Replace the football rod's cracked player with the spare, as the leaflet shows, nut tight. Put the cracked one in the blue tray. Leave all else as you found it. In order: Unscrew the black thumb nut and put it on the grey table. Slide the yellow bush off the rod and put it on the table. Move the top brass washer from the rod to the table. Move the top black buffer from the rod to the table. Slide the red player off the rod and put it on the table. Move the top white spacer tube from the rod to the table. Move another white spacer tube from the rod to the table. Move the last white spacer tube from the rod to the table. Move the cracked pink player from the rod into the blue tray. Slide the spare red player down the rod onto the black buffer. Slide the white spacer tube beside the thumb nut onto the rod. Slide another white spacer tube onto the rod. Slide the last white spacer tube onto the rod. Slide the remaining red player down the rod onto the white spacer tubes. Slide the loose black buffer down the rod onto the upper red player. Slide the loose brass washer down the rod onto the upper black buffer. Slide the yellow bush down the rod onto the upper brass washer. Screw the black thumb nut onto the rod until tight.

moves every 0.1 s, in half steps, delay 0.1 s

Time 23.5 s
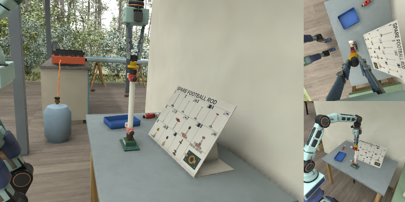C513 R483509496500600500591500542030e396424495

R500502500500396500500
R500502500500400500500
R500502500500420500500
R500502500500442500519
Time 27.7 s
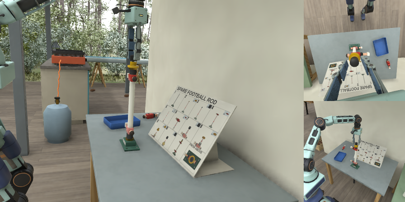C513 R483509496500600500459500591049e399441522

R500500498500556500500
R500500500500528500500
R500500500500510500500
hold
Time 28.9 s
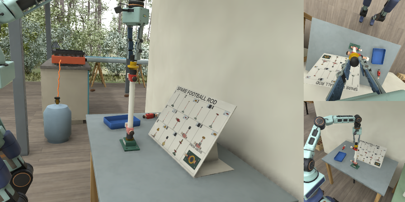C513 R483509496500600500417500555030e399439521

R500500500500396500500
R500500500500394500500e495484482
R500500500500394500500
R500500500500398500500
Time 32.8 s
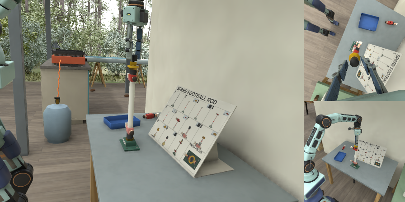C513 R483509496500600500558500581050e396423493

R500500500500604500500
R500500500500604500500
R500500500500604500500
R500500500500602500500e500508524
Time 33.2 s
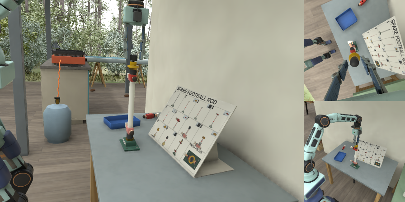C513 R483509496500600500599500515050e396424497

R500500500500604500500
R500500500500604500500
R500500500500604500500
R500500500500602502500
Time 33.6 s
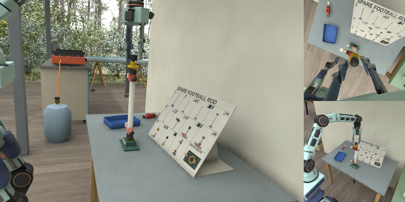C513 R483509496500600500580500441050e396425502

R500500500500602500500e504512526
R500500500500604500500
R498500500500604500500
R502500500500604500500
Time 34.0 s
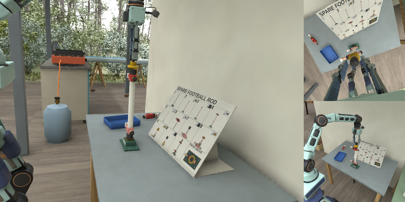C513 R483509496500600500515500401050e396428507

R502500500500604500500e504516526
R500500500500604500500
R500500500500604500500
R500500498500604500500
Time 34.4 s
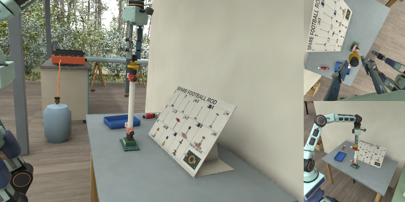C513 R483509496500600500440500420050e397431512

R500500500500604500500e502518524
R500502500500604500500
R500502502500602500500
R500500500500602500500
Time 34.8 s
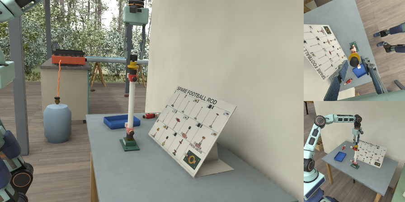C513 R483509496500600500401500487050e398434516

R500498500500604500500e504522522
R500500500500604500500
R500500500500604500500
R500500498500604500500
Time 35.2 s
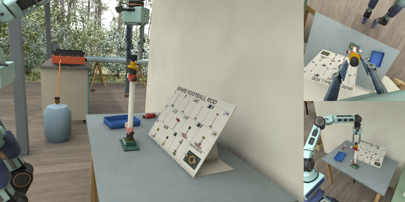C513 R483509496500600500420500561050e399439521

R500500500500602500469e505522518
R500502502500580500500
R500502500500556500500
R500500498500530500500
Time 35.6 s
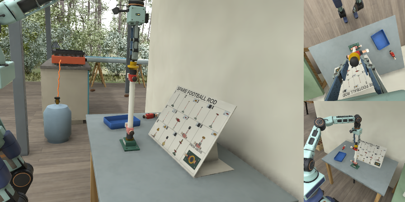C513 R483509496500600500480500598041e400443524

hold
hold
hold
R500498500500500500500
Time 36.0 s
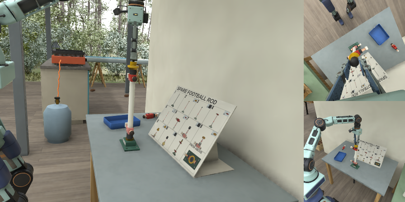C513 R483509496500600500494500600030e400443524

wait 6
R500496500500466500500
R500496500500430500500e497488492
R500496500500412500500
R500496500500402500500
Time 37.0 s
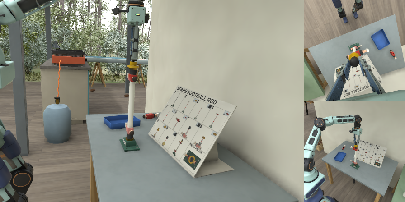C513 R483509496500600500468500595030e400442523

R500496500500398500500
R500496500500396500500e495482484
R500496500500396500500
R500496500500396500500
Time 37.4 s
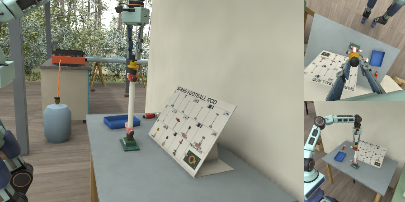C513 R483509496500600500411500546030e399438520

R500496500500396500500
R500496500500396500500e495484480
R500496500500396500500
R500496500500396500500
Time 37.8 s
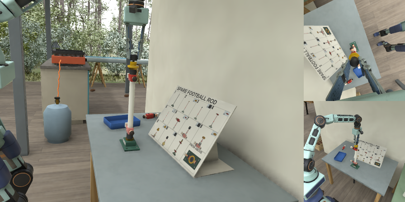C513 R483509496500600500405500469030e397434515

R500496500502396500500
R500496500500396500500e499486480
R500496500500398500500
R500496500500398500500
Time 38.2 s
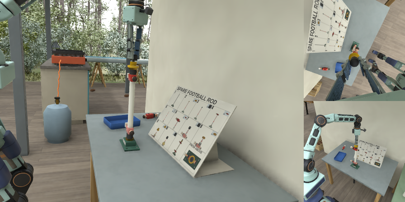C513 R483509496500600500455500411030e397430511

R500496500500396500500
R500496500500396500500e499490480
R500496500500398500500
R500496500500398500500
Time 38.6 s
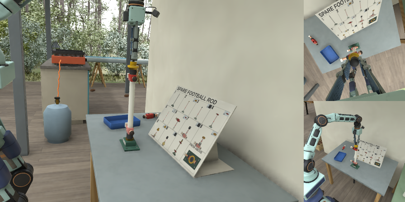C513 R483508496500600500532500405030e396427506

R500496500500396500500
R500496500500396500500
R500496500500396500500e499494484
R500494500500396500500
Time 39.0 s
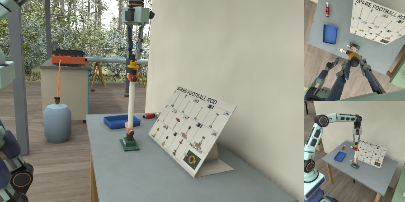C513 R483508496500600500589500455030e396425500

R500494500500396500500
R498496500500396500500
R498502500500396500500
R498502500500396500500
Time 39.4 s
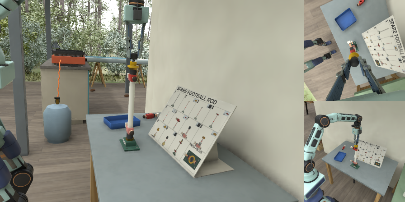C513 R483507496500600500595500532030e396424496

R500500500500396500500e501498484
R500500500500398500500
R500500502500420500500
R500500500500442500500
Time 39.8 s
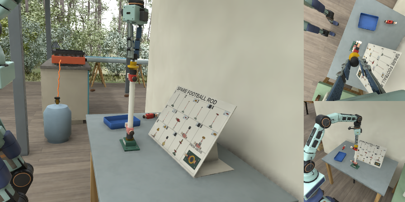C513 R483508496500600500544500590030e396423492

R500500500500470500500
hold
hold
hold
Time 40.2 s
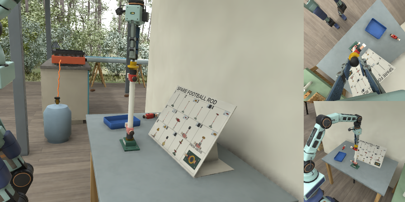C513 R483508496500600500519500598030e396423490

hold
hold
R500502500
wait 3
R500488500
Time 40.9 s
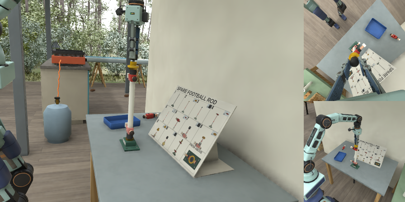C513 R483508496500600500519500598030e396423490

R500474500
R500468500
R500472500
R500484500
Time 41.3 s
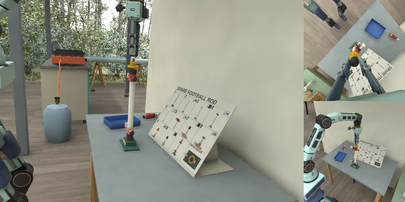C513 R483503496500600500519500598030e396422490

hold
hold
R501502486500502500500
R504506468500508500500
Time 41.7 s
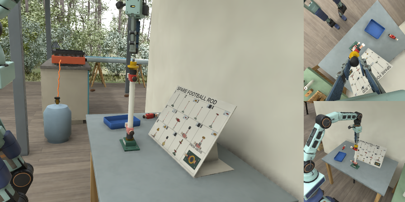C513 R483501496500600500519500598030e396422490

R508516441502516500500
R510530421502524500500
R508546413500530500500e517510481
R506562415500534500500e519514485
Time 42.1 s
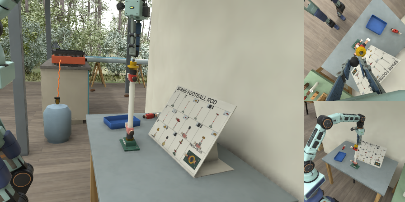C513 R485505484500600501530499595030e397423486

R502572426500534500500
R501576434498536500500
R498578444498536500500
R496580452500536500500
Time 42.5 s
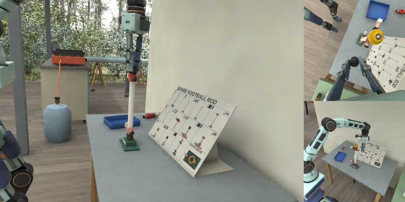C513 R486520467500600501554500584030e402427482

R497580456500538498500
R497580460498538498500
R495582464498536500500
R495584466500536500500e530536496
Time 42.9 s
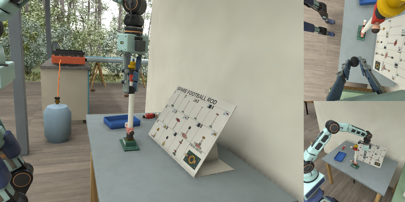C513 R485538458500600500576500565030e408433479

R496584468500536498500e530538498
R494584470500536498500
R494586472500536500500
R494590472500536500500
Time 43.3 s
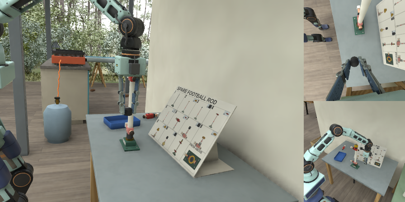C513 R484557450500600501591500542030e414441478

R494596472498536498500
R496600474498536498500
R496600476500534500500e531570492
R496602478500534500500
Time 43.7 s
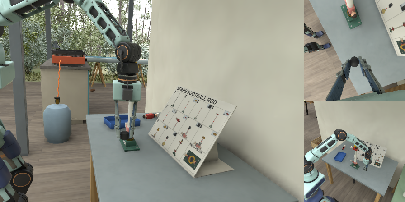C513 R483578445500600500599500515030e421453475

R497598484500530498500
R499588492498522498500
R502562498498512498500
R500540500
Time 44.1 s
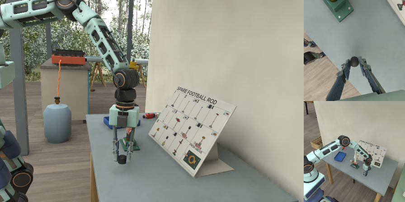C513 R482600441499600500600501493030e427469472

R500520498
R498512500
hold
hold
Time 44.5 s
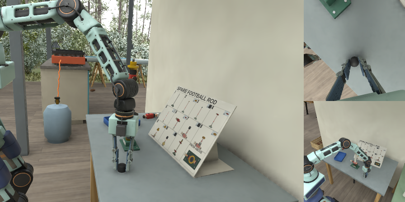C513 R482606441500600500600500491030e428474472

R500502500
R500506500
hold
hold
R500506500500500500525
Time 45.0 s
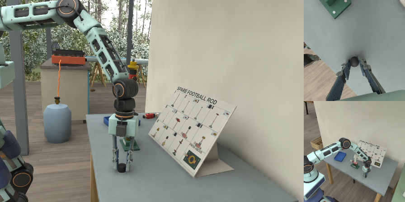C513 R482606441500600500600500491030e428474472

hold
hold
hold
hold
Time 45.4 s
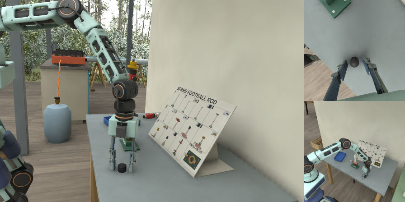C513 R482607441500600500600500491056e428475471

hold
R500492500
R500478500
R500456500500504500500
R498430502500510500500e489450517
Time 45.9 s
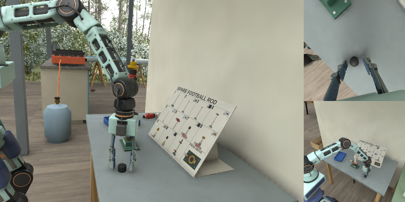C513 R482604441500600500600500491056e427473472

R496408506500516500500e484436525
R495398514500522500500e478430530
R493398519500528502500e474432532
R492398523500532502500e471434536
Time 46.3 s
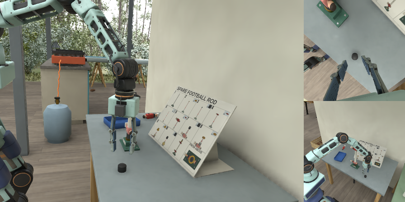C513 R482586442501600500598499480056e423459477

R490398525500534502500e467438537
R488398527500536502500e465442537
R488400527500536502500e464446535
R490402529500536502500e462450533
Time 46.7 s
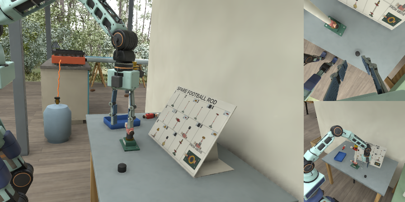C513 R479563448501600500590499455056e416444485

R490406531500536502500e462456533
R488408533502536502500e462460531
R491408535502536502500
R493410539500536502500
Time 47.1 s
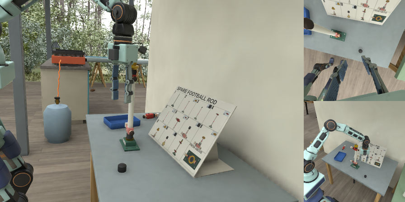C513 R477542454501600500574499433056e407433492

R493410543500536502500
R493412547500534502500
R498414554500534502500
R505418562500534502500e474488530
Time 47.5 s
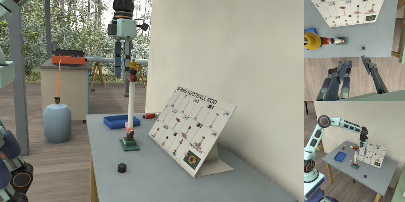C513 R475522464501600500553500415056e398425497

R511428571500534500500e482496533
R516440581500532500500e490504533
R525456586502530502500
R531478588502526502500
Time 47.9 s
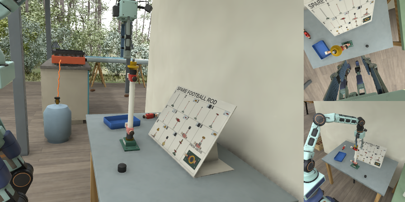C513 R477505479501600500529499404056e393424504

R530494574500518500500
R522502551500512500500
R512502527
R507502510
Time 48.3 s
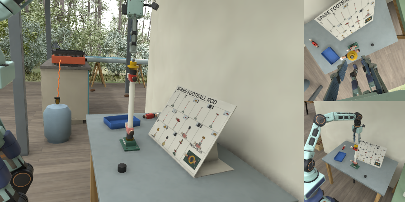C513 R482502495500600499514499401056e396428509

hold
hold
hold
R500510500
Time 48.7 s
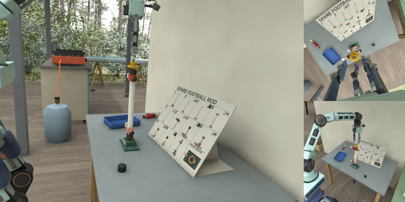C513 R483503496500600500514500401056e396429510

R500522500
R500536500
R500544500
R500540500
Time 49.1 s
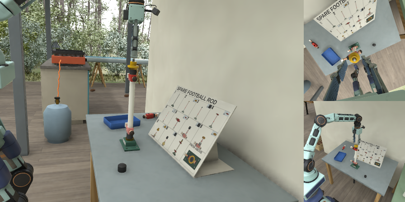C513 R483508496500600500514500401056e397430510

R500526500500502500460
R500514500
R500508500
hold
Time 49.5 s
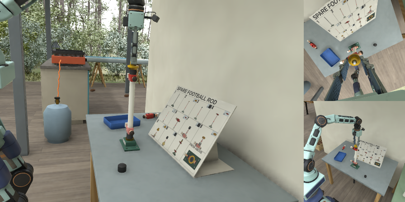C513 R483514496500600500513500401038e398431511

hold
hold
R500486500e498500504
R500472500
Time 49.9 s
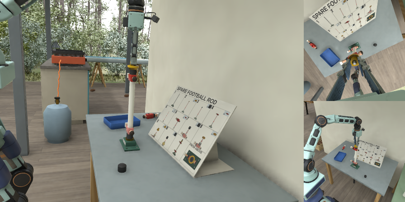C513 R483514496500600500513500401026e398431511

R500452500
R500438498
R500446498
R500464500
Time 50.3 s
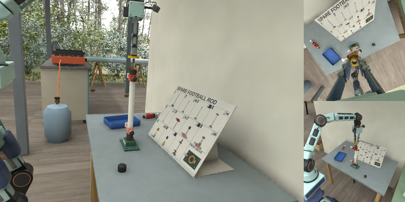C513 R483502496500600500513500401026e396429510

R500484502
hold
hold
R505504486
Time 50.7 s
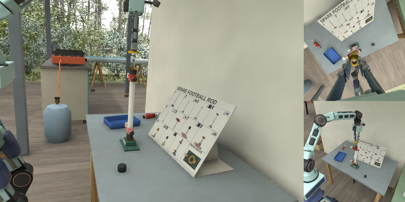C513 R483499496500600500513500401026e396429509

R512508469
R520518444
R526526424e534522471
R529536410e540528465
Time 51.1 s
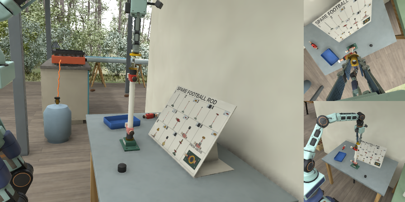C513 R486502487499600500513500401026e399430506

R531544407
R529552412
R528560416
R524570424
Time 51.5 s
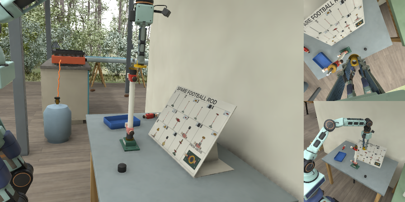C513 R493512468499600501513501401026e409437497

R523578430
R519586438
R516592447e528546478
R513596453e527550482
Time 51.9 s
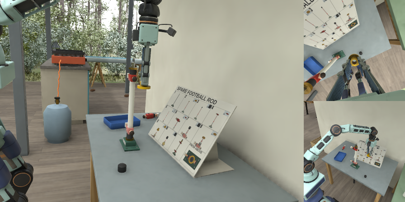C513 R498530453499600501513501401026e417447488

R509598457e525550480
R507598461e522550478
R509598461e522556474
R509598461
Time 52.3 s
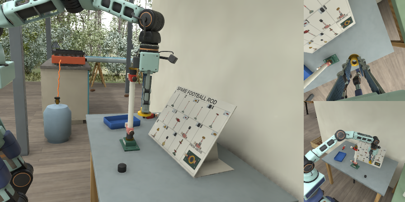C513 R500552444499600501513501401026e424459482

R507602459
R507600459
R507598461
R507600463
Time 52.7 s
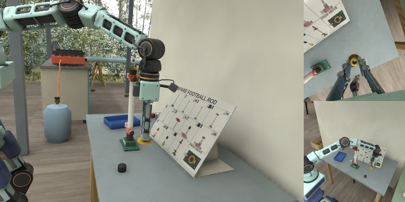C513 R501574435499600501513501401026e428474474

R508602467
R506598475
R503586486
R502564496
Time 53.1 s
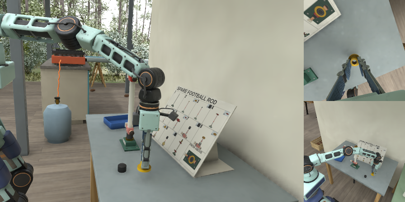C513 R503596429499600501513501401026e429493464

R502540500500498498500
R502520500
R500512500500500498530
hold
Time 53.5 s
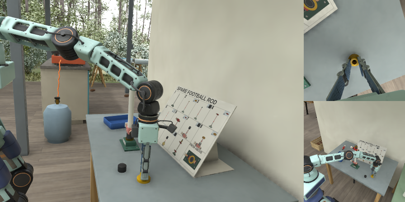C513 R503604428500600500513500401026e427502460

hold
hold
hold
hold
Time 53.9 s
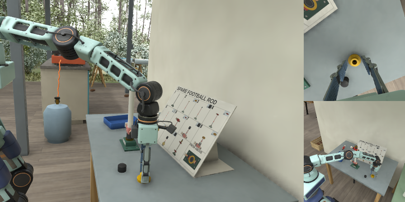C513 R503605428501600500513500401056e428502461

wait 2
R500486500
R500466500
R502434504e510450523
R499412508
